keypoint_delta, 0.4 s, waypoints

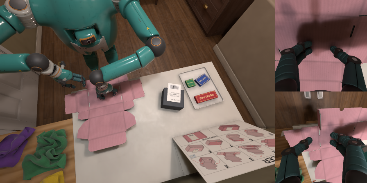R -340 642 286, 24 97 1, 94 -23 24, 48, tips 0 -33 146, 12 32 147, -12 31 147. L -184 732 254, -1 100 -1, 98 1 22, 48, tips 0 33 145, 12 -32 147, -12 -32 147. Base. Camera 751, 0 93 36, 100 0 0

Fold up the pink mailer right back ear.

R460509446573493497564451504t500500500i500500500m500500500 L502510501504501503491499500t500504501i500494501m500500500
